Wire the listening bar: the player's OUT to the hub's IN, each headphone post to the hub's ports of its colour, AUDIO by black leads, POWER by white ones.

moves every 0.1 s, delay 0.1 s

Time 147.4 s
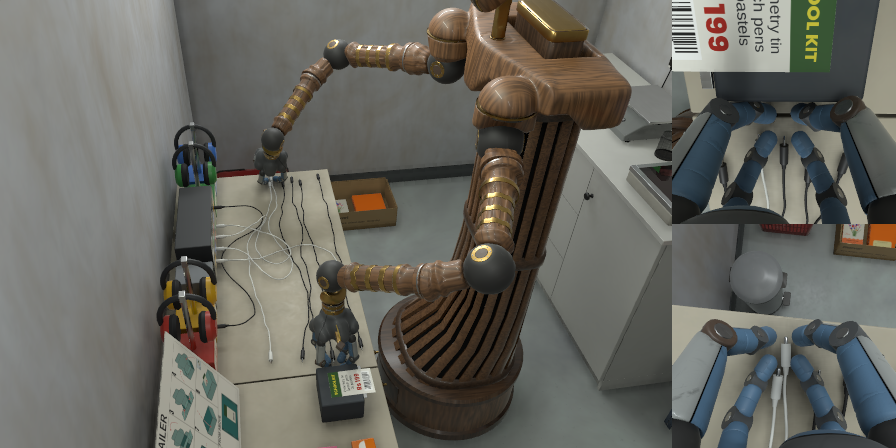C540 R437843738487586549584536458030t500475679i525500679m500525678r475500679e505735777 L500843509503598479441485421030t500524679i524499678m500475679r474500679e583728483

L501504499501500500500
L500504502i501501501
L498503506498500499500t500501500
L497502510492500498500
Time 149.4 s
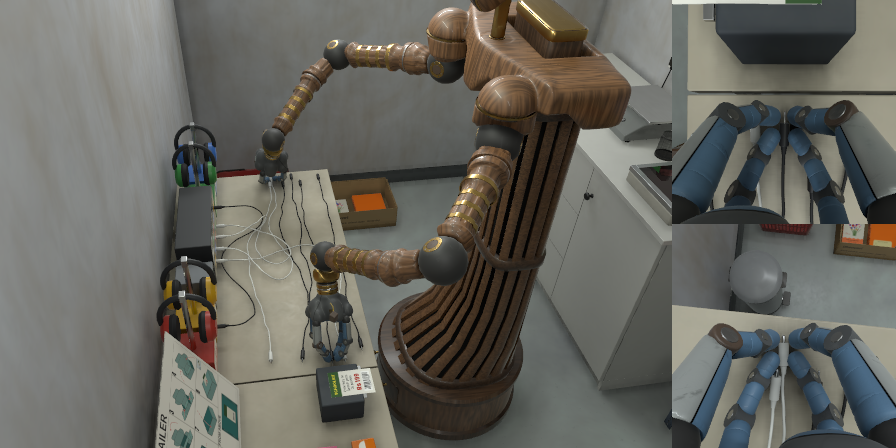C540 R437844738487586549584536458018t500480679i520500679m501519679r481499679e505735777 L498844518507587451439465429018t500519679i518500679m501481678r481501678e560730492

Rr502502498 Lt500498498i496500498m498501499r500498499
R501503500 L501503500m497500499
R502500500 L501501500i499500499
R502495500 L501495500
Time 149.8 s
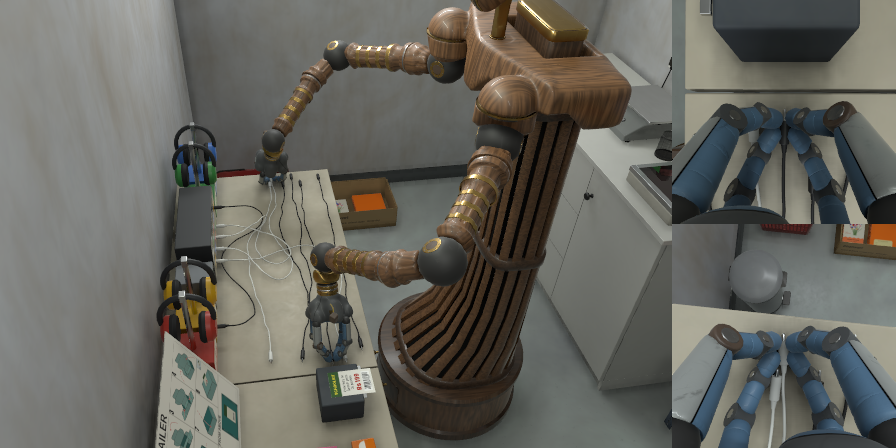C540 R437845738487586549584536458013t500483677i516500676m503515677r484497677e505736776 L498845518507587451439465429011t500516677i515500677m503485676r484504676e560731492

R501490500500498500500 L501489500500502500500
R502485498500492500500 L500485502500508500500
R503483495500485500500 L500484505500515500500
R505486490500483500500 L498486510499518500500
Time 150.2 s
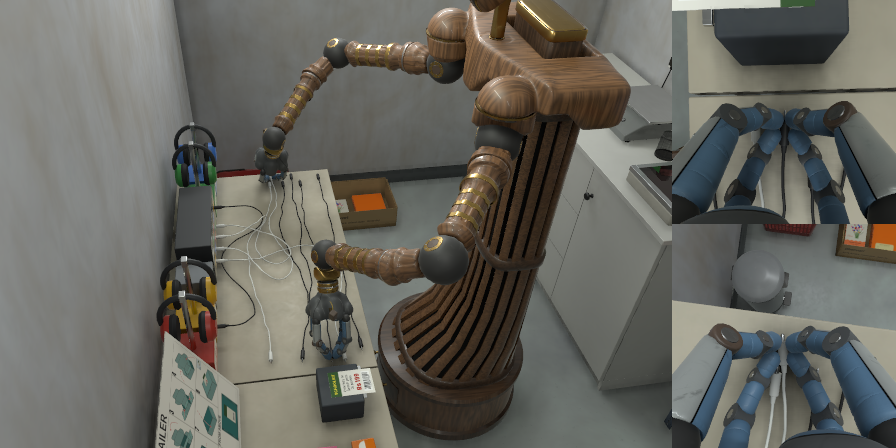C540 R437842738486586548585535461014t500483677i516500676m502516678r482498677e505733778 L498843518506587451437465431013t500516677i514500676m502483677r482502677e560728491

R506491485500483500500e499486502 L496490514500518500500
R507496483500482500500 L494494515500517500500
R507497482500482500500 L494497516500517500500
R508499483500483500500 L495499517500518500500
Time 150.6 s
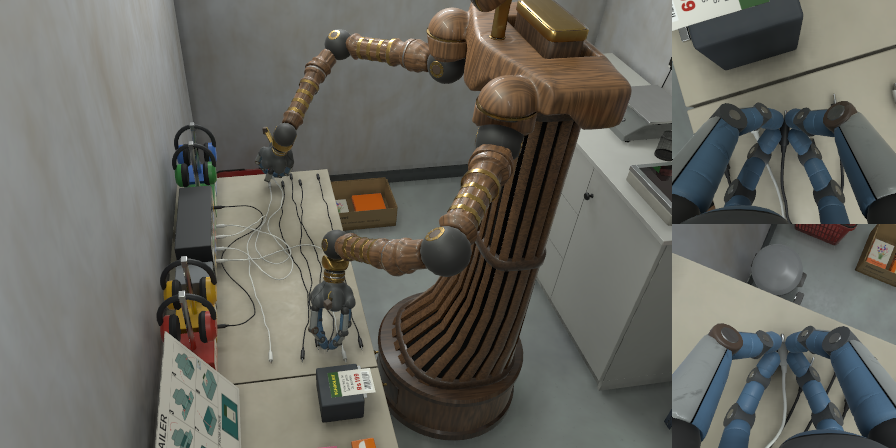C540 R439837732472586543593536488014t500483677i516500676m502516678r482498677e506727780 L495837524491587451420465452013t500516677i514500676m502483677r482502677e560722491

R508499483499483500500 L496499518500518501500
R509500483499482500500 L498500518500517501500
R509501483500482500500 L499500518500517500500
R508502483500482500500 L498501517501518500500
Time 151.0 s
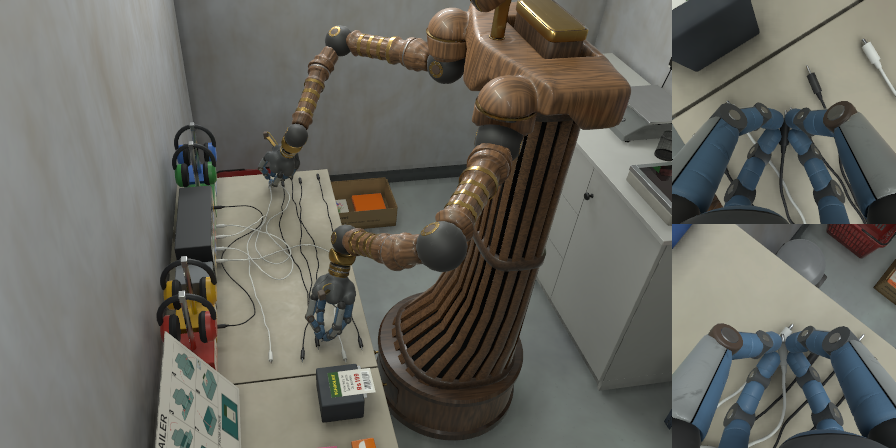C540 R441837724464586535593535509014t500483677i516500676m502516678r482498678e507724782 L493837530480586454411464472013t500516677i514500676m502483677r481502677e558719492

R508502483500483500500 L497502516501518500500
R507502483499483500500 L497503517500518500500
R505503483499482500500 L496504516500518500500
R500504486500482500500 L493504511500517500500
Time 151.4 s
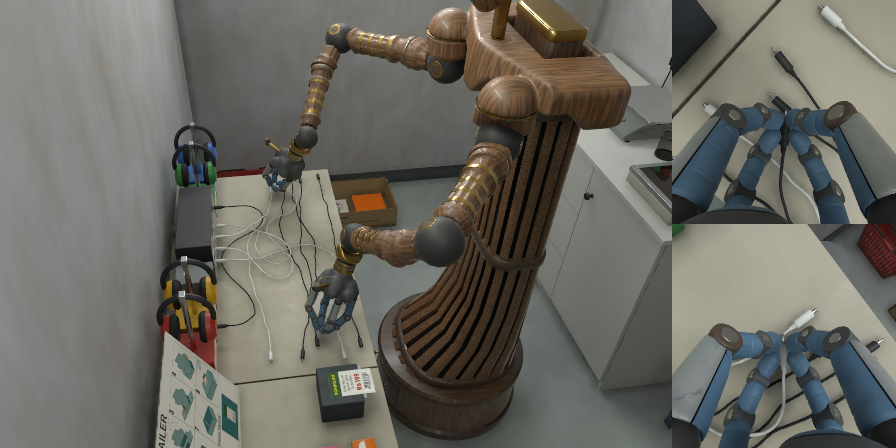C540 R444838716455586524587535534014t500483677i516500676m502516678r482498678e507722782 L491838538468587461406465497013t500516677i514500676m502483677r481502677e556716493

R494505489500482500500 L490504504500517500500
R488504496499483500500 L488503496501518500500e510496495
R485503503499484500500 L489503492501516500500e518501490
R489503504500490500500 L492504493501509501500
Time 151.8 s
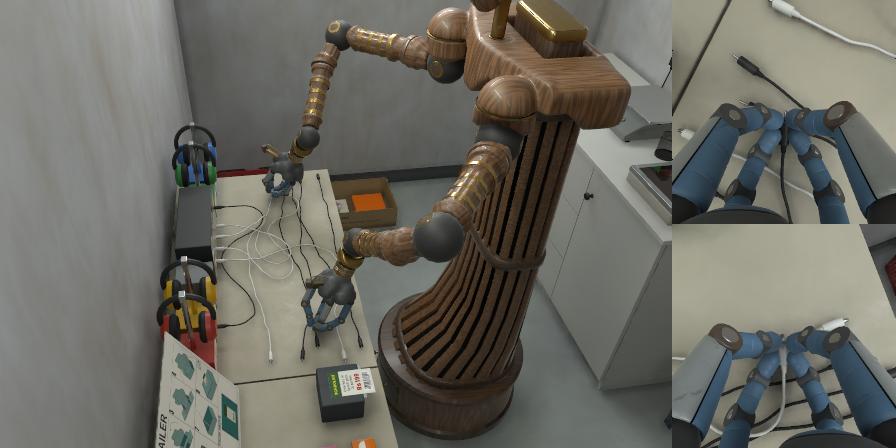C540 R441841710450586510573535558014t500483677i516500676m502516678r482498678e507719782 L486841542459587472410465526013t500516677i514500676m502483677r481502677e557714492

R495504502 L496504496501503501500
hold
L500501500
hold
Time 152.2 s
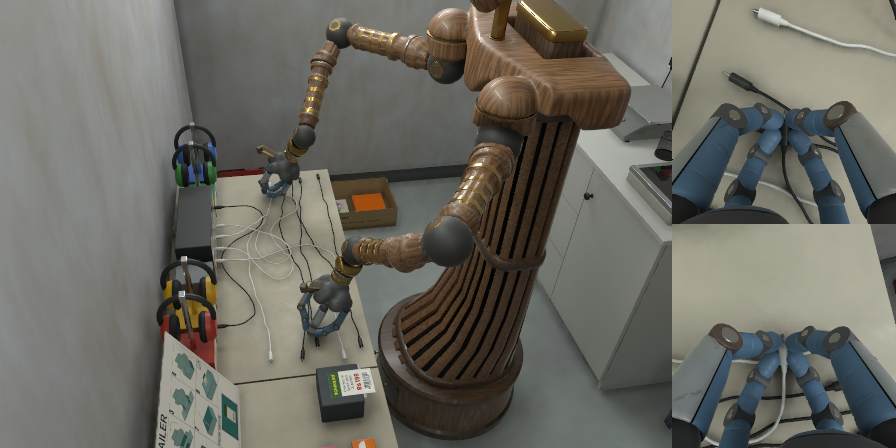C540 R438842711450586506568535565014t500483677i516500676m502516678r482498678e507717783 L483842540456587476412465533013t500516677i514500676m502483677r481502677e560715490

hold
hold
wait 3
Ri501500500m498499499 L502498501t500501501
Rt500497501i504500501m498503500r498502500 L503498502t500504501i504500501m498497500r498498500
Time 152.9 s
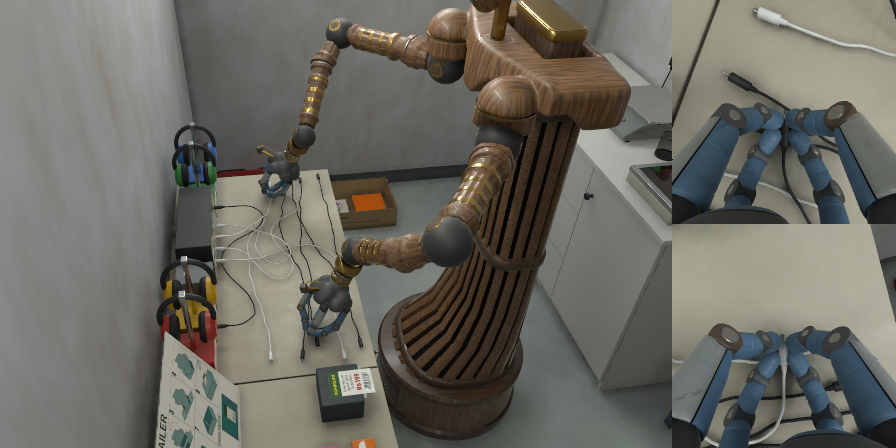C540 R438842711450586506568535565014t500483677i516500676m502516678r482498678e507718783 L483842540456587476412464533013t500516677i514500676m502483677r481502677e560715490

R501500500t500493502i509500502m498508501r493502501 Lt500509501i510500502m498493501r494498501
Rt500491502i510500502m498509501r492502501 L501500500t500510501i512500502m499491501r492499501
R501498500500500501500m499508501r493501501 L501499500499500501500m500492502
R501495500500500503500t500497500 L501496500498500503500m500495501
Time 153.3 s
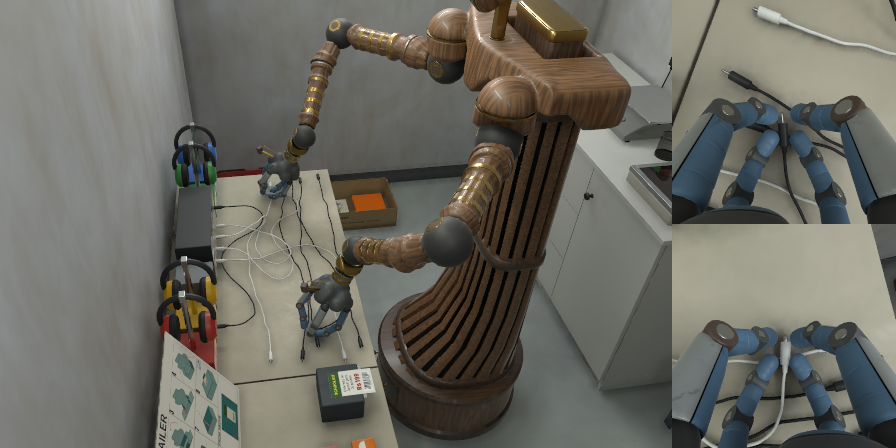C540 R438842711450586506568535565029t500475679i524500678m500524679r476500678e507718783 L484842540456586476413464533029t500525678i524500678m500477678r475500678e561715490

R502492500500500505500m500502500 L502492501498500504500m500496501
R504489500500500506500 L504490502497500505500
R511492502500499507500 L511492506496502506500m500499500
R517498503501497508500 L518498509496504507500m500501500
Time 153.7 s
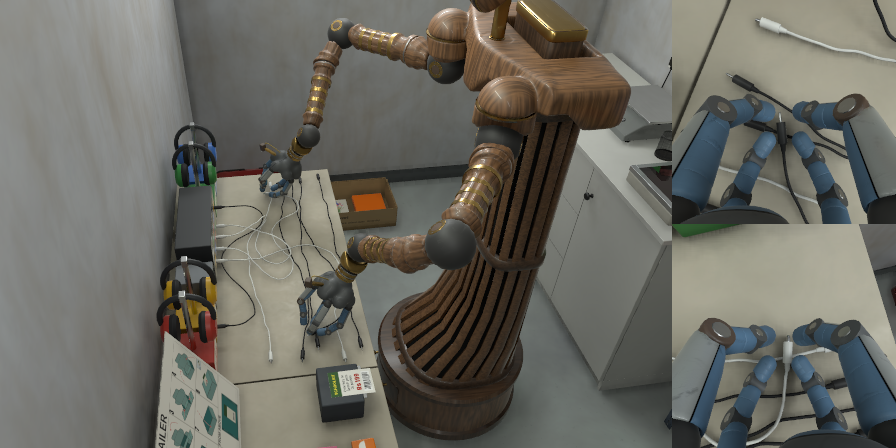C540 R439838711444582506565540565033t500473679i526500679m500527679r473500679e509718785 L484839541450583473415460535035t500527679i527500679m500472679r473500678e562716490

R516505502501496511500 L517504509495504510500e516532496
R512508500501496513500 L512508507494504512500e521541495
R507506499500498509500 L506506504496502508500e515531498
hold
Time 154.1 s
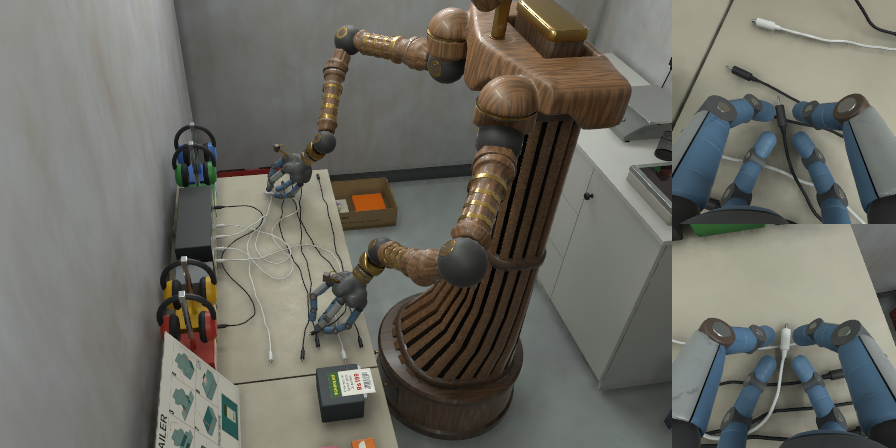C540 R444840711431573503554548569033t500473679i526500679m500527679r473500679e515727790 L490841544438573471424452543034t500527679i527500679m500473679r473500678e569727487

hold
hold
R496503500500505500500t500503500i498500500m500497500r503500500 L497502499500492500500t500498500i498500500m500503500r502500500
R492505500500509500500t500505500i496500500m500495500r505500500 L494504498500485500500t500495500i496500500m500505500r504500500
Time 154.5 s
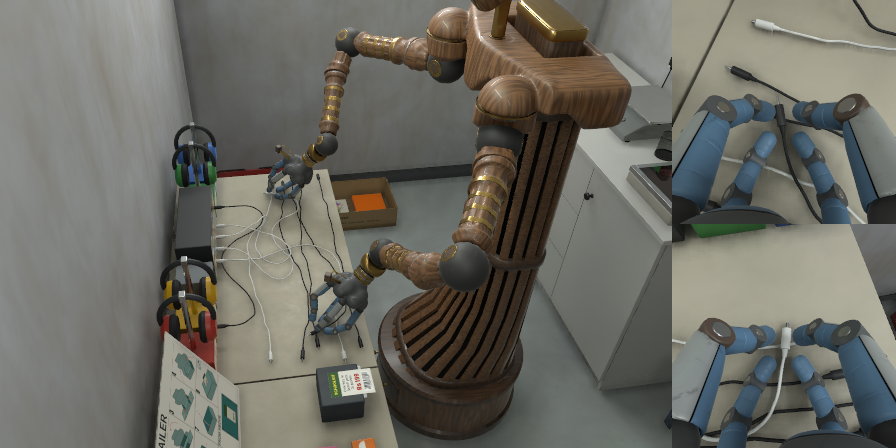C540 R444841711430572504555549568033t500473679i526500679m500527679r473500679e516729791 L490841543438572470423451542034t500527679i527500679m500473679r473500678e571731487

R494507500r505500500 L495507500500488500500i496500500m500505500
R499507500501502500500t500505500i495500500m500495500r505500500 L499507501t500495500i495500500m500506500r504500500
R503504500t500505500i495500500m500495500r505500500 L502504501500499501500t500495500i495500500m500506500r504500500
R504503500t500505500i495500500m499496500r504501500 L503504501t500495500i495500500m499505500r503499501
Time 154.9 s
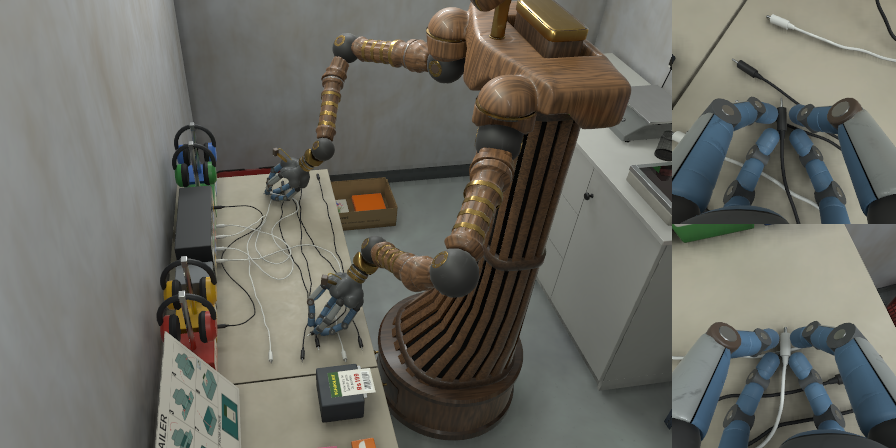C540 R442844711431572509560549564021t500480679i522500679m501520678r480499678e513734787 L488844543442572462418451531021t500521679i522500679m501480679r479501678e567738490

R503503501t500505500i495500500m499496500r504501500 Lt500495500i495500500m499505500r503498501
R502503501t500505500i495500500m499496501r504501501 L502503501t500495500i495500500m499504500r503498501
R502503500t500505500i495500500m499499501r501501501 Lt500495500i495500500m499503501r503498501
Rt500501500 L502502500i495500500m498499501r498497501
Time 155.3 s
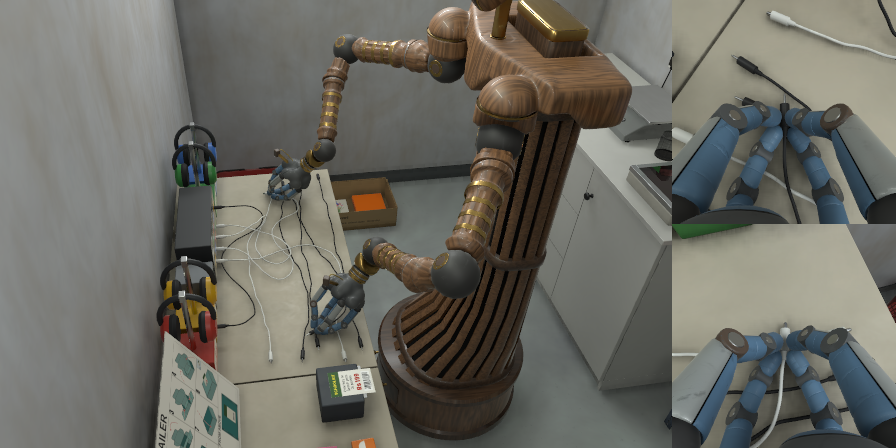C540 R443844711431572510559549564009t500486679i516500679m502514679r486498678e513734787 L489845544442572462419450530008t500515679i517500679m502487678r485503678e567739490

Rt500504498i494500497m497495498r504502498 Lt500496498i494500497m498505497r504497498
R501500500t500507496i490500494m497490495r510502495 L501500500t500492496i489500494m498511494r510497495
R501495500t500511494i485500491m497485492r515502492 L501495500t500489494i485500491m498516492r515497493
R500488501499499500500 L500488501500501500500m498516492r514497493
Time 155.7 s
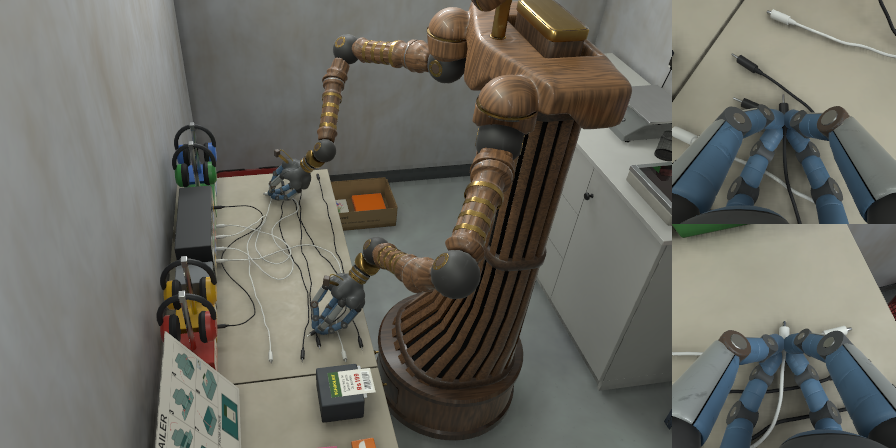C540 R443845711431572510560549564006t500488678i512500678m502513678r487498678e513735787 L489845544442572462419450530005t500513679i512500678m502488678r486503678e567739491

R497478505499493500500t500504498i494500497m497491495r509503495 L499479505500507500500t500495497i494500497m497511495r509497496
R495474509500487500500 L498474509500513500500t500495497m497511494
R497482508500489500500m498489494 L498481506500510500500i494500497m497512493r510497495
R500493503t500506496i492500495m498487492r511503493 L500493502500504500500i494500497m498512493r509498495
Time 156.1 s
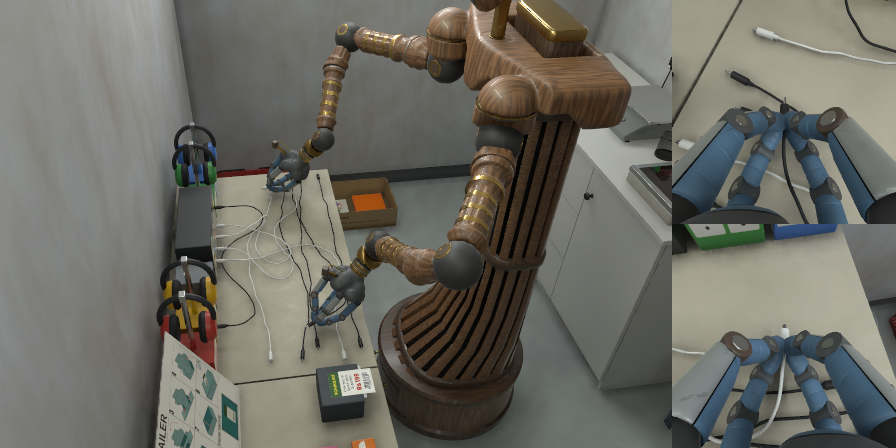C540 R441836713430572501552549570004t500490678i510500677m502514679r488497678e515725791 L488836546438572469423451540004t500511678i509500677m502488679r486502678e568730489

R500499500t500506497i493500496m498488494r510503495 Lt500494497
Rt500505497m498489494r509503495 Lt500496498i496500498m498509495r507498496
Lt500497498i498500499m498508496r505498497
hold
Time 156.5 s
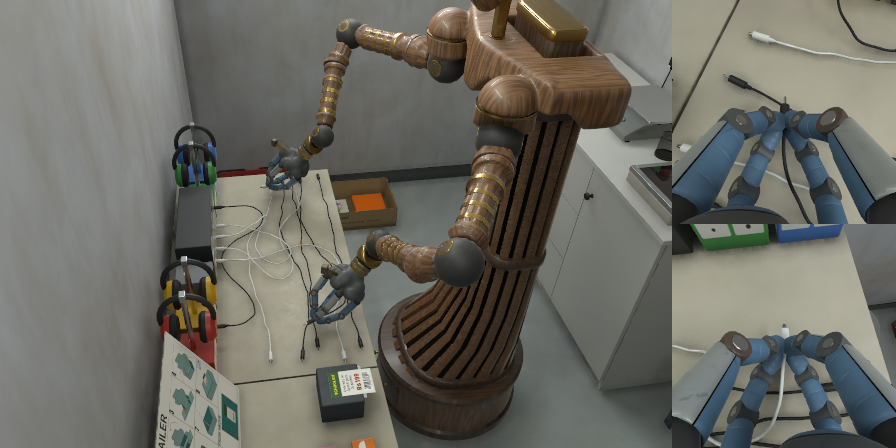C540 R441835713431572499550549571005t500490678i510501677m502514679r488498678e516722792 L488835546438572470423451541005t500512679i510500677m502487680r486502679e568728488

L501499501m498508496
R502499501
Rr509502495 Lt500496498i496500498m498509495r506498497
Lt500495498
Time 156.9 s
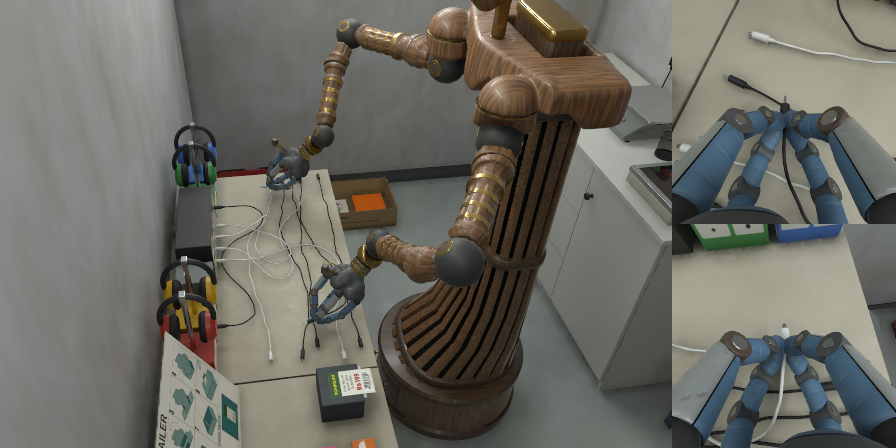C540 R441835713431572499550549571005t500489678i510501677m502514679r488498678e517722793 L488835546437572470423451541005t500512678i510500677m502487680r486502679e568728488

Lr507498497
hold
R498498502m498489494 L496494508500501500500e493501503
R493495507500499501500 L487484522499502501500t500495497i495500497m498510495r508498496e481502508
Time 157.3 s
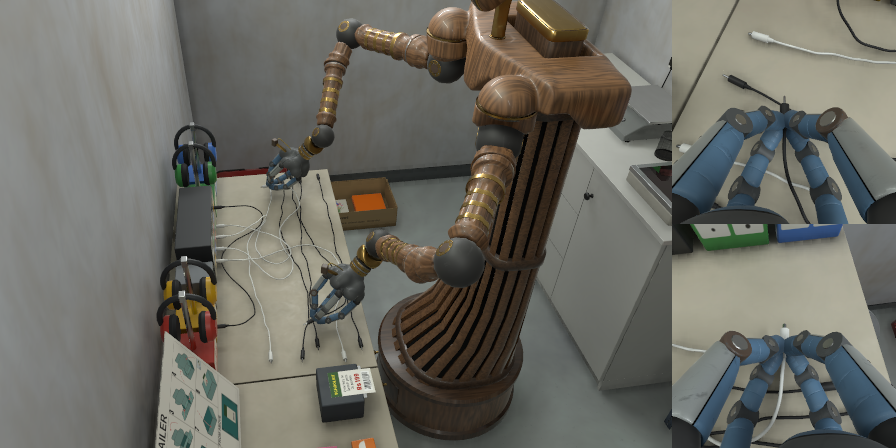C540 R441835713431572499550549571005t500489678i510501677m502514679r488498678e517722793 L487835547438572470423451541005t500512679i510500677m502487680r486502679e568728488

R489494510500498502500 L480478533499503502500t500497498i498500499m498507496r505498497
R487494512500498502500 L477476537499503502500
R487494511500499502500 L478477536499503502500t500496498i497500499m498508496r506498497
R487493511500499502500 L478478536499504502500t500497498i498500499m498507496r505498497
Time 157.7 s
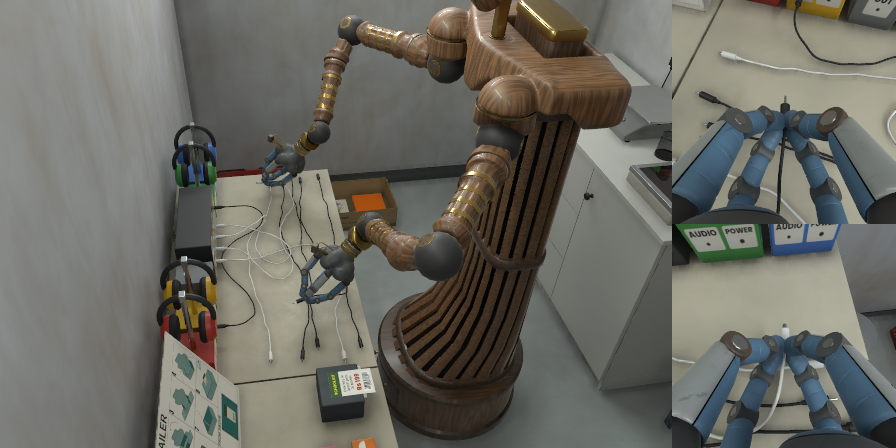C540 R436833717429571498548550572004t500489678i510501676m502514679r488498678e518719794 L480827559435570472426450544005t500512679i511500677m502487680r486502679e557728493

R488493510500498502500 L478479536500504502500t500496498i497500498m498508496r506498497
R488493510499498502500 L478479536500503502500
R488494510499499502500 L478481537499503502500
R488494510500499502500 L478483538499504503500e470502523
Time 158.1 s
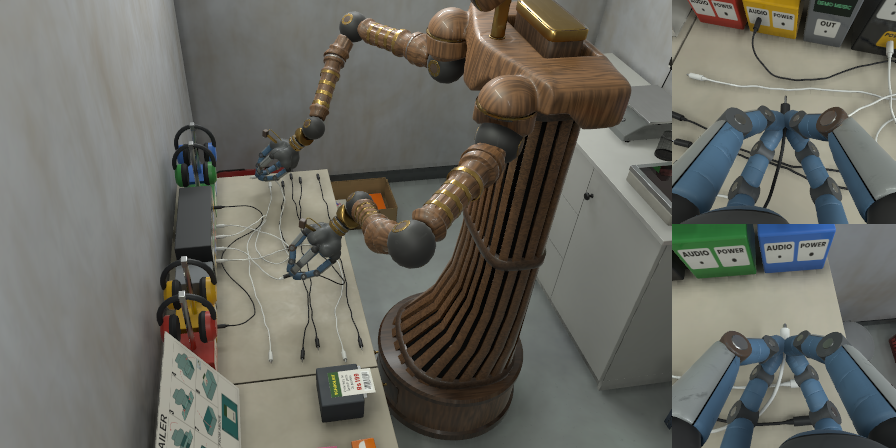C540 R430831721427569496545551573004t500489678i510501676m502514679r488497678e520716796 L470818575432569474430448548005t500512679i511500677m502487680r486502679e543727502

R487494510500498502500 L478484538500504503500e472505526
R487494510500498503500 L477486538500503502500e471503527
R487494509 L477488539500503502500e470502531
R487495509500499502500 L477490540499503502500e472504530
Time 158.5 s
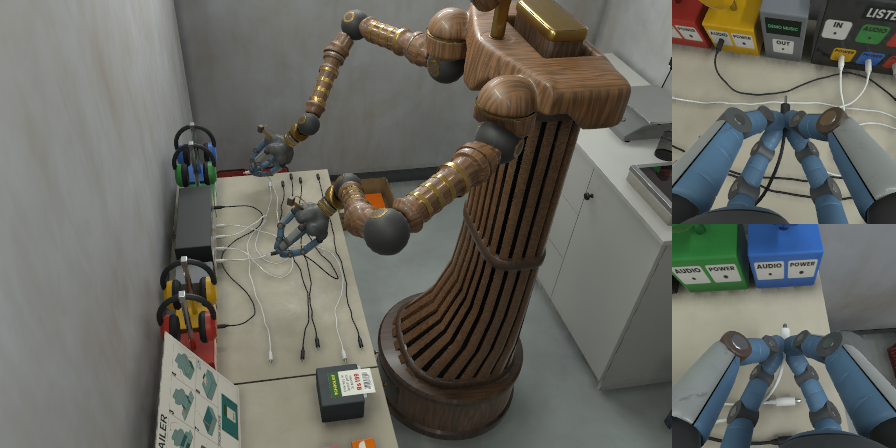C540 R424829727425566495541553574005t500489678i510501677m502514679r488498678e521715797 L458811595428566478434446553005t500512679i511500677m502487680r486502679e530727513

R486495508500498502500 L477492540499504502500e474504531
R486497509500498502500 L478494540500504502500e476505532
R486497508500498502500 L478496540500503503500i496500499m498509496r507498497e476503534
R486498507499498502500 L477498539500503503500t500495497i495500497m498510494r508498496e478505535
